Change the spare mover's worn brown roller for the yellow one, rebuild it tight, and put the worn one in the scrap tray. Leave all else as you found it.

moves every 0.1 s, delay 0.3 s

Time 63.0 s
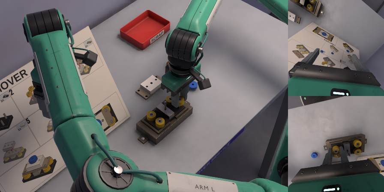C549 R518753461499600500430500429024e562691541 L444712428500600500458500409110e480668343

R502510499
R502508499
R502505499
Re500499500
hold
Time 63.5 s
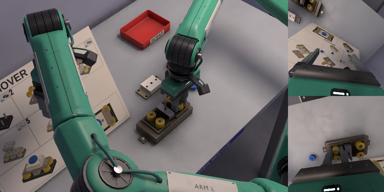C549 R518758461499600501430500429024e562694542 L444712428500600500458500409110e480668343

hold
hold
R501499499500500500510
R501499499500500500509
hold
R501499500
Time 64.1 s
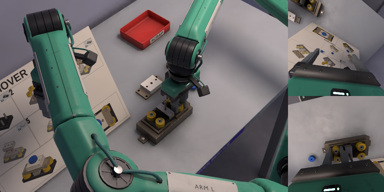C549 R518759461499600500430500429024e562694541 L444712428500600500458500409110e480668343

hold
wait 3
R501493500
R501485500
R501475500
R501467500
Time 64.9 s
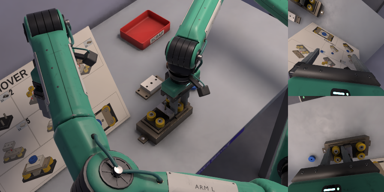C549 R518759461499600500430500429033e562694541 L444712428500600500458500409110e480668343

R500468502500504500500
R497474505500509500500
R493486512500517500500
R490498518500527500529e508497505
R486509524500537500500e509501507
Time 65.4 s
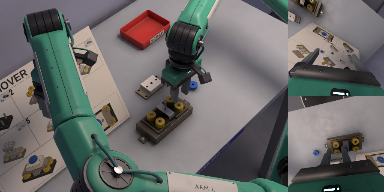C549 R518746461499600500428499431033e564688541 L444712428500600500458500409110e480668343

R483515528500543500500e509505508
R481518530500546500500e508508508
R481518530500547500500e506508506
R482517529500546500500e505507505
R484516527500542501500e504507504
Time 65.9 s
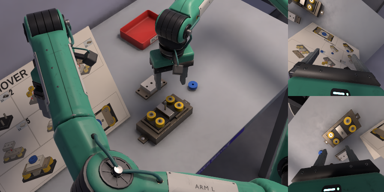C549 R511746472499600500402499481062e568686545 L444712428500600500458500409110e480668343

R487515522500535501500
R490515517500527500500
R494512511500516500500
R498509505500508501500
R500504501
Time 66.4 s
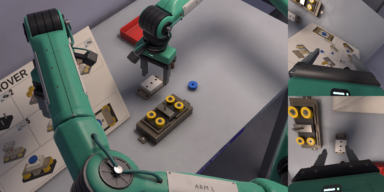C549 R501756487499600500419500558062e571690547 L444712428500600500458500409110e480668343

R501500499501500500500
hold
hold
hold
hold
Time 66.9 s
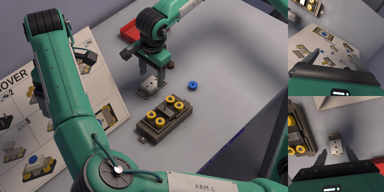C549 R499760490499600500430500571062e571692548 L444712428500600500458500409110e480668343

R500505500
R500511500
R500516500
R501519499
R501516499
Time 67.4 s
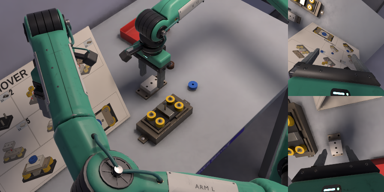C549 R499762490499600500429499571062e571693548 L444712428500600500458500409110e480668343

R501510499
R501504500
hold
hold
R501499499500500500460
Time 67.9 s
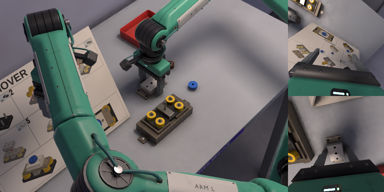C549 R499770490499600500429499571062e570697548 L444712428500600500458500409110e480668343

R501499499500500500460
R501499500500500500460
R501499500500500501490
R501499500500500501490
R501499500500500500490
hold
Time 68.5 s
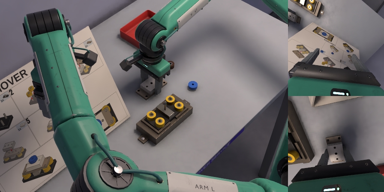C549 R499770490499600500429499571046e570697548 L444712428500600500458500409110e480668343

R500499499
hold
hold
hold
R501494500
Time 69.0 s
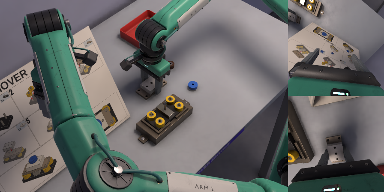C549 R499770490499600500429499571045e570697548 L444712428500600500458500409110e480668343

R501488499
R502477497e500488498
R503468492e500482497
R505462483
R508462475
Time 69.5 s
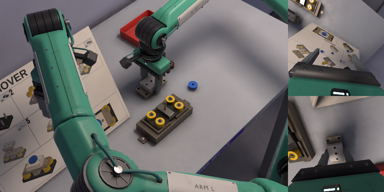C549 R499766490499600500429499571045e570696548 L444712428500600500458500409110e480668343

R510466467
R511470462
R511475461
R511480461
R510486465e485488484
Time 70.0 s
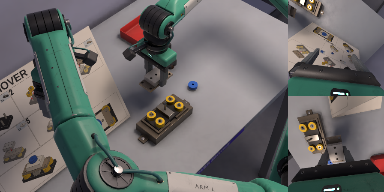C549 R503748477499600500429499571045e568686544 L444712428500600500458500409110e480668343

R509493471e487491486
R507502480
R505509487
R503510494
R501507499
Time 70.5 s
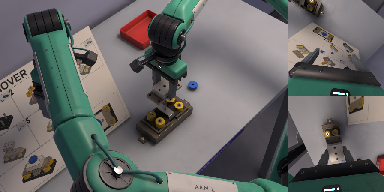C549 R508740459499600500429499571045e560678536 L444712428500600500458500409110e480668343

R501503500
hold
R501499500
hold
hold
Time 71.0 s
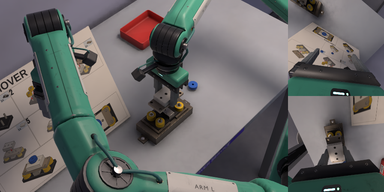C549 R509745456499600500429499571045e558680534 L444712428500600500458500409110e480668343

hold
hold
R502499500
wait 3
R501502500
R501505500500499500500
R501506500
R501506500
R501510500
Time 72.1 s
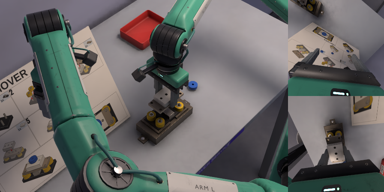C549 R509746457499600500429499571045e558681534 L444712428500600500458500409110e480668343

R501513500
R501513500
R501516500
R501518500
R501507500
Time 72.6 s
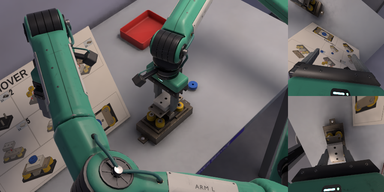C549 R508750457498600500429499570045e557683534 L444712428500600500458500409110e480668343

R502501499
hold
hold
hold
hold
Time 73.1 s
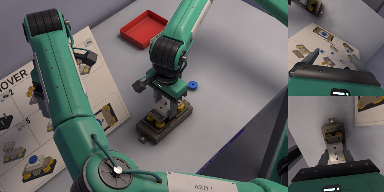C549 R508755457499600500429499570045e556686535 L444712428500600500458500409110e480668343

hold
R502499500500500500512
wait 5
R501494500
R501486500
R501475501500499500500
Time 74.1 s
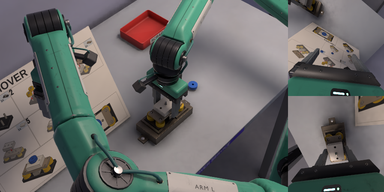C549 R509755457499600500429499570057e556686535 L444712428500600500458500409110e480668343

R503468503500496500500e507485501
R506471507500489500500e511487505
R510479513500480500488e514497511
R515492520500469500500e518506517
R518503526500461500500e523514523
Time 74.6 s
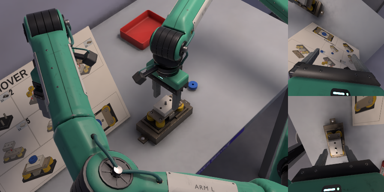C549 R509746457499600500427499568057e558681535 L444712428500600500458500409110e480668343

R520512529500456500500e525520524
R521516530500453500500e527521523
R522518529500453500500e529521522
R522519529500453500500e531520521
R520519528501455500500e531518519
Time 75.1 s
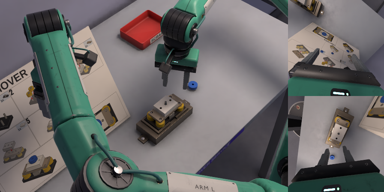C549 R517743469499600500401499513045e570685545 L444712428500600500458500409110e480668343

R519519526501458501500e529518515
R516517521500465500500e525516512
R512515517500473500500e519512508
R508512510501482500500
R505508504501491500500
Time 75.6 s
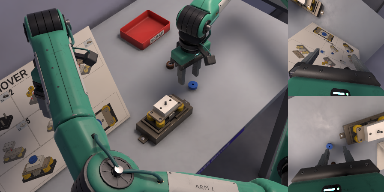C549 R527754485499600500426499433045e587695556 L444712428500600500458500409110e480669343

R502504501500497500500
hold
hold
hold
hold
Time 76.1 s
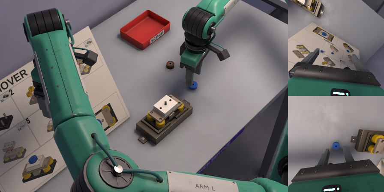C549 R531760490499600500449499414045e593699559 L444712428500600500458500409110e480668343

hold
hold
R500499499
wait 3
R501504499
R501510498
R501516498
R501519499
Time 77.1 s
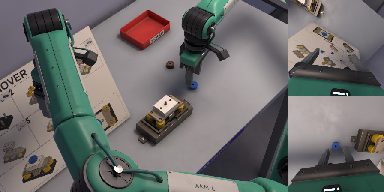C549 R531760490499600500449499414045e593699559 L444712428500600500458500409110e480668343

R501515500
R501509499
R501504499
hold
hold
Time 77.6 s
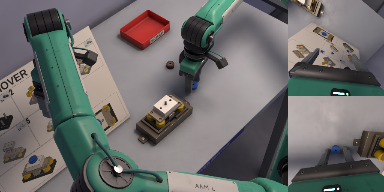C549 R531769490499600500449499414045e592704559 L444712428500600500458500409110e480668343

R501499500501500500460
R501499500501500500460
R500499499500500500460
R500499499500500500490
R501499499500500500490
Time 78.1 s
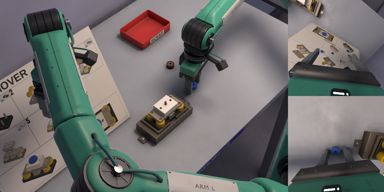C549 R531770490499600500449500414042e592704559 L444712428500600500458500409110e480668343

R501499499500500500490
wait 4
R501494500
R500487499500498500500
R496478493500491500500
R491470485500483500500e483483493
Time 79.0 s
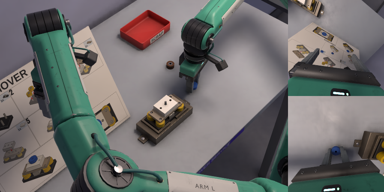C549 R531770490499600500449500414028e592704559 L444712428500600500458500409110e480668343

R485467476500474500500e472482488
R480467470500465500500e464484483
R477469466501460500500e460486480
R477472465500459501500e460486475
R477474465500458501500
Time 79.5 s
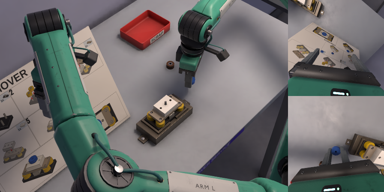C549 R527757484499600500472499404028e585698556 L444712428500600500458500409110e480668343

R478477465500459501500
R480484469500464500500
R484492475500471500500
R489500483500479501500
R494507489500486501500
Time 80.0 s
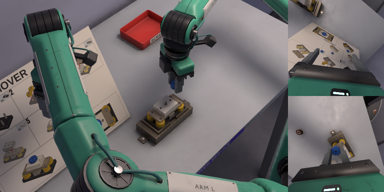C549 R514742465499600500548501412028e564690543 L444712428500600500458500409110e480668343

R498509495500493500500
R500508499
R501504500
hold
hold
